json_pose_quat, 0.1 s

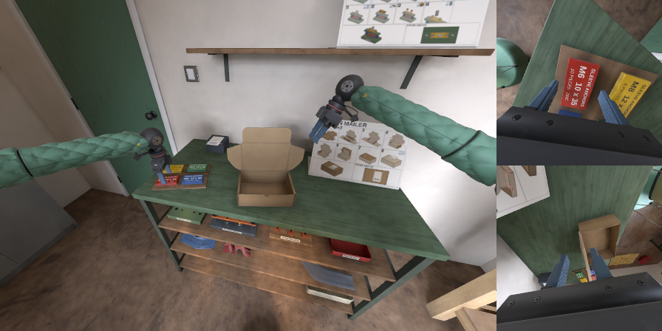R 805 -244 253, -4 40 -91, -100 -2 4, 41. L 766 438 45, 0 0 -100, 99 16 0, 76. Base. Head 3 35. Camera 152 5 564, 81 4 -58, 5 -100 0
{"right": {"position": [0.805, -0.244, 0.253], "rotation": [0.132, -0.696, 0.687, 0.161], "gripper": 0.041}, "left": {"position": [0.766, 0.438, 0.045], "rotation": [0.002, -0.646, -0.763, 0.001], "gripper": 0.076}, "base": [0.000, 0.000, 0.000], "head": [0.046, 0.612]}

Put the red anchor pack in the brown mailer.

{"left": {"position": [0.766, 0.438, 0.029], "rotation": [0.002, -0.647, -0.763, 0.000]}, "head": [0.043, 0.612]}
